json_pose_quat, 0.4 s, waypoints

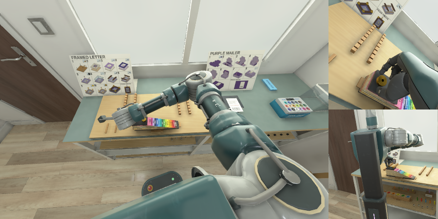R 473 48 897, 0 0 -100, 97 -25 0, 16, tips 10 25 125, 20 68 125, 7 45 69, -10 42 62, -21 40 56. Base. Head -18 56. Camera 121 -24 1467, 53 -17 -83, -31 -95 0
{"arm": {"position": [0.473, 0.048, 0.897], "rotation": [0.001, -0.792, -0.610, 0.001], "gripper": 0.016, "thumb": [0.010, 0.025, 0.125], "index": [0.020, 0.068, 0.125], "middle": [0.007, 0.045, 0.069], "ring": [-0.010, 0.042, 0.062], "little": [-0.021, 0.040, 0.056]}, "base": [0.000, 0.000, 0.000], "head": [-0.319, 0.977]}

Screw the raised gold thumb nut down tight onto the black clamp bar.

{"arm": {"gripper": 0.000, "thumb": [0.004, 0.039, 0.124], "index": [0.027, 0.054, 0.123], "middle": [0.007, 0.045, 0.068]}}
